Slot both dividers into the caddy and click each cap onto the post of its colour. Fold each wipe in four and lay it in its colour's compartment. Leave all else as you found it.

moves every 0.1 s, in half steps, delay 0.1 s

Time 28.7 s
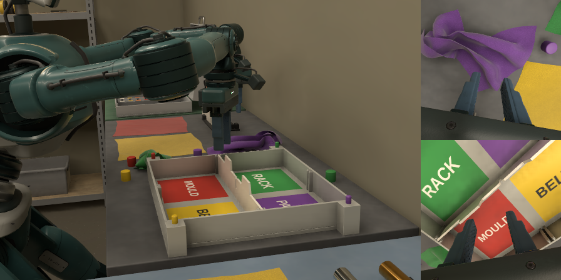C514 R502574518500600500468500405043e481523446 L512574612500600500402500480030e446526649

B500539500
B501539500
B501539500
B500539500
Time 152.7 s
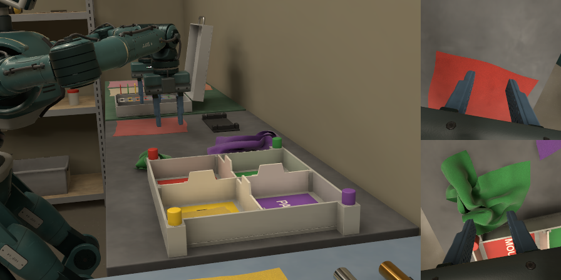C514 R469573569501600499598499519044e437524504 L449573657500600500402500481044e407524718

R477502601 L510500470
R477502601 L510498470
R476500596e534486575 L510498473
R479500578e524486563 L508500479
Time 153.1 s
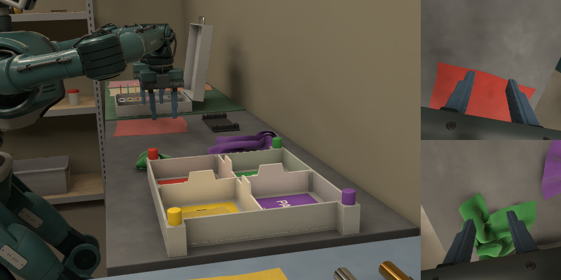C514 R464573591500600499598500519044e446522521 L451573650500600500402500481044e411524713

R486500555 L506500482
R493502527
hold
R500500500
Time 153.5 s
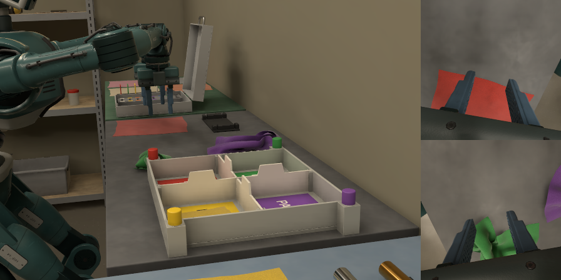C514 R462573601500600499598500519044e448521528 L452573647500600500402500481044e412524711

hold
hold
B500502500
B500506500
B500511500
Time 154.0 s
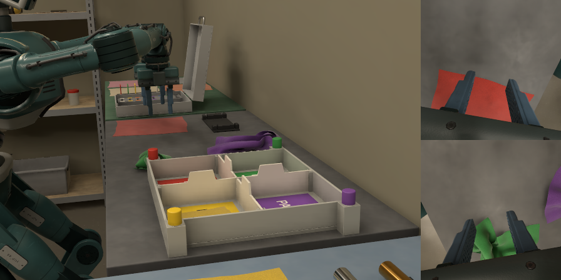C514 R462573602500600500598500519044e448521528 L452573648500600500402500481044e412524712

B500515500
B500519500
B500523500
B500527500
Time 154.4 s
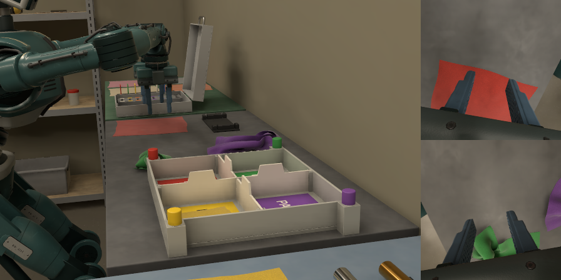C514 R460573609500600500598500519044e446521536 L451573656500600500402500481044e411524720

B500530500
L500500500 B500532501
B500534501
B499536500
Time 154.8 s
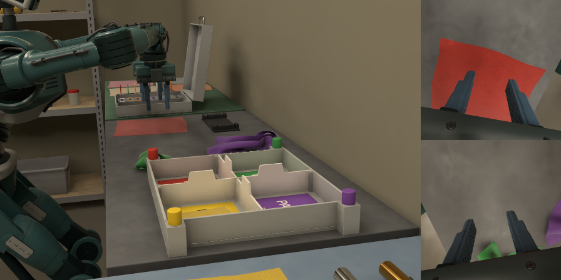C514 R457573623500600500598500519044e444521550 L448573670500600500402500480044e408524734

B499538500
B500538500
B500537500
B500537500
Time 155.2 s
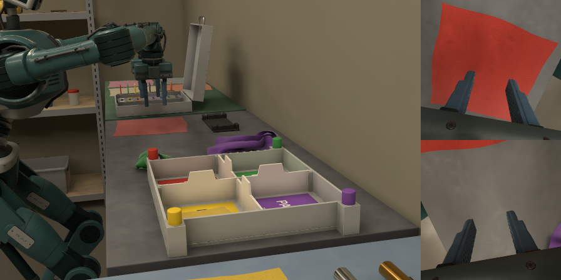C514 R454573639500600500598500519044e440521566 L445573686500600500402500481044e405524750

B500536501
B500535501
B500533500
B500530500
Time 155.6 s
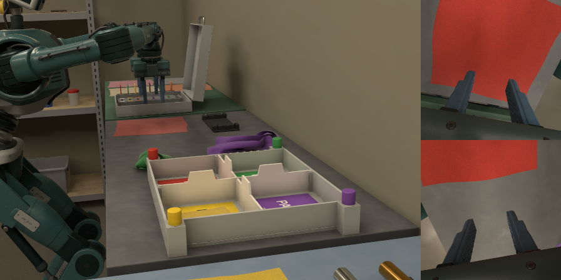C514 R451573655501600500598500519044e438521581 L441573701500600499402500480044e401524765

B500527500
B500524500
B500520500
B500516500
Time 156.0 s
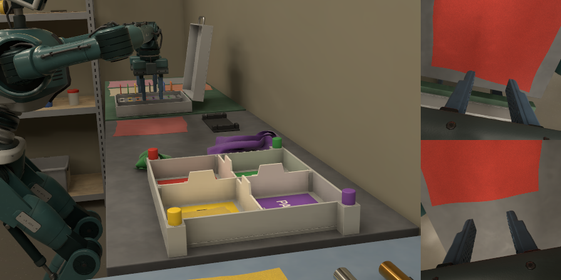C514 R449573665501600500598500519044e435521592 L439573712500600499402500480044e399524776

B500512500
B500508500
hold
hold
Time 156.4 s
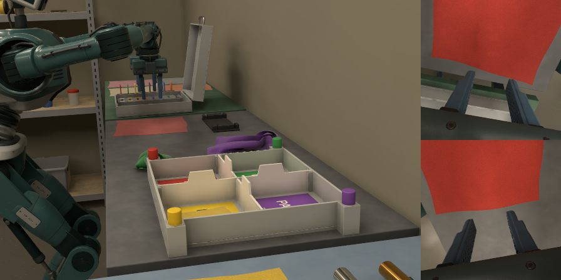C514 R448573669501600500598500519044e435521595 L439573715500600499402500480044e399524779

hold
R497512499500502500500 L501512502500502500500
R495528499500504500500 L502528503500504500500
R492544498500506500500 L504544502500506500500
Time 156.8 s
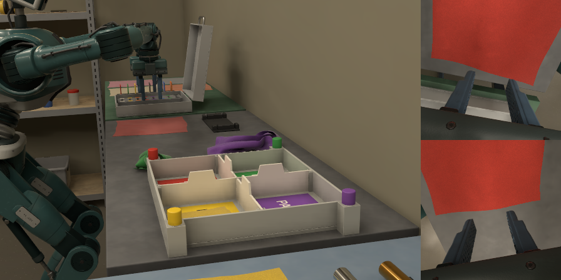C514 R448576668501600500598500518044e435523595 L439576715500600499402500482044e399525779

R492554498501508502500 L504554502500508500500
R489562497501508502500 L505558504500510500500
R492562498500508500500 L505558504500508500500
R495560499500506500500 L502560503500506500500
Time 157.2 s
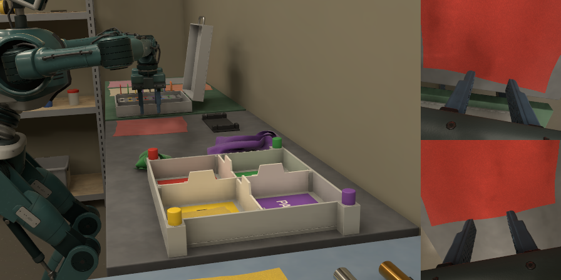C514 R446589668500600500599500512044e436529594 L440588716500600500401500488044e399532780

R496558500e502520499 L501558502
R497548499 L500546500
R500534500 L500532500
R500522500 L500520500e502502499
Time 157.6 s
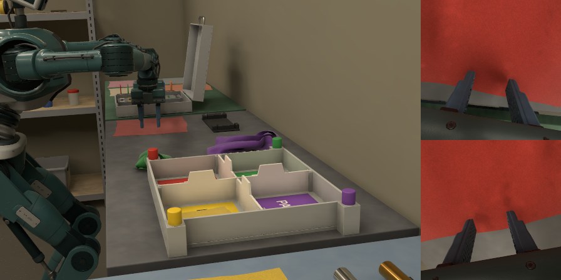C514 R445599668500600500599500511044e436533594 L440598716500600500401500489044e399537780

R500512500 L500512500
R500508500 L500508500
R500508500 L500508500
R500510500 L500508500
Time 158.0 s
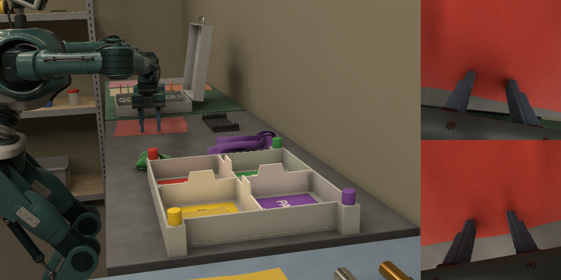C514 R445602668500600500599500511044e436535594 L440600716500600500401500489044e399537779

R500508500 L500508500
R500506500
hold
hold
R500506500500502500495 L500506500501500502495
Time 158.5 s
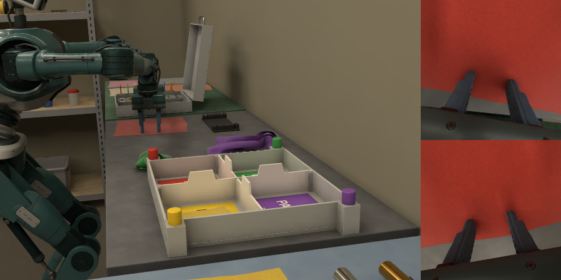C514 R445602668500600500599500511044e436535595 L440601716501600500401501489044e399537779

hold
R500506500500500500500
hold
R500506500500500500496 L498506501501500502496
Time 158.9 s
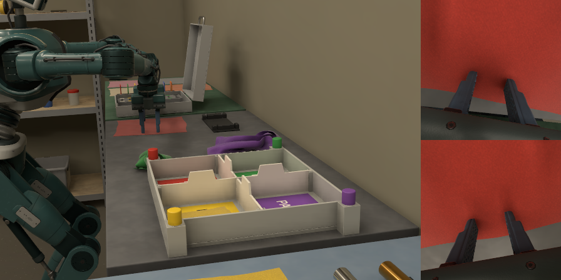C514 R445602668500600500599500511039e436535595 L440601716501600500401501489039e400537779

hold
hold
L498506501498500501500
R502506499500500500496 L498506501498500501496
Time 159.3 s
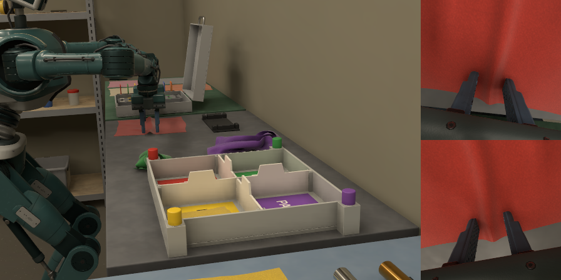C514 R445602668500600500599500511035e436535595 L440601716501600500401501489035e400537779

hold
hold
hold
R502506499500500500496 L498506501501500502496
hold
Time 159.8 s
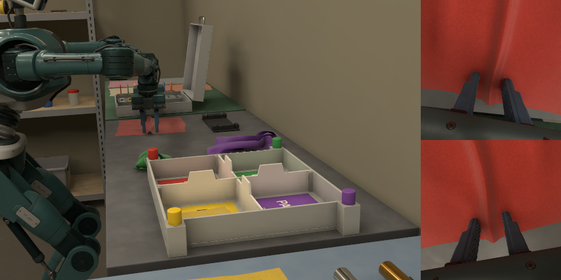C514 R445602668500600500599500511028e436535595 L440601716501600500401501489028e400537779

hold
hold
R500506500500500500496 L500506500501500502496
hold
hold
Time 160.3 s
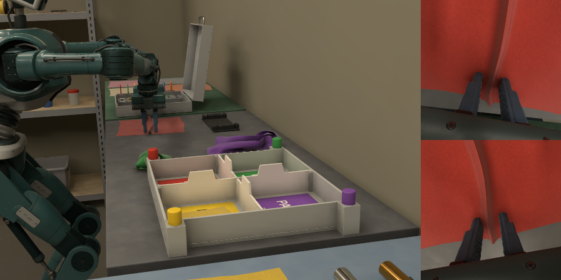C514 R445602668500600500599500511024e436535595 L440601716501600500401501489024e400537779

L498506501498500501500
R502506499500500500496 L498506501498500501496
hold
hold
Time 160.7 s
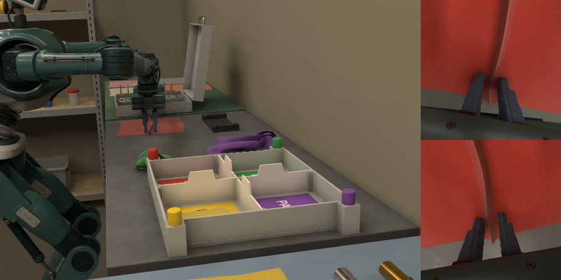C514 R445602668500600500599500511020e436535595 L440601716501600500401501489020e400537779

hold
R500506500500500500496 L500506500501500502495
hold
hold
hold
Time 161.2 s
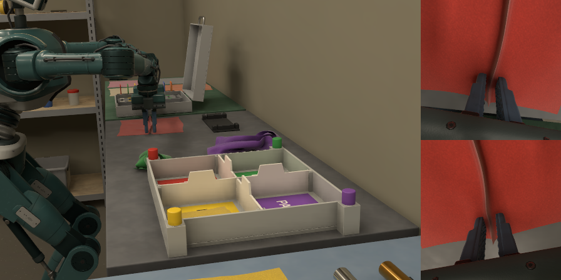C514 R445602668500600500599500511016e436535595 L440601716501600500401501489015e400537779

R501506497500500500496 L498506501498500501497
L498506501498500501497
L498506501501500502500
hold
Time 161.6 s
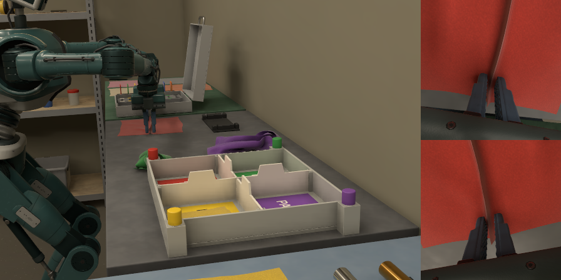C514 R445602668500600500599500511012e436535595 L440601716501600500401501489012e400537779

R502506499500502500497 L498506501501500502497
L498506501500500500497
L498506501500500500497
hold
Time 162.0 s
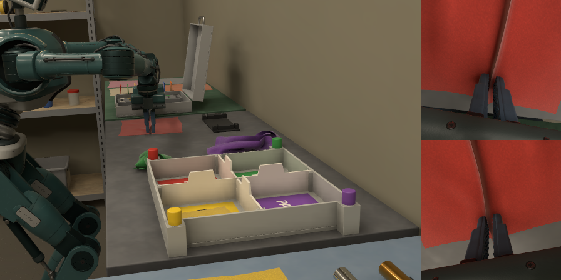C514 R445602668500600500599500510008e436535595 L440601716501600500401501489002e400537779

L501506502499500503507
R500506500500500500495 L501506502499500503495
hold
hold
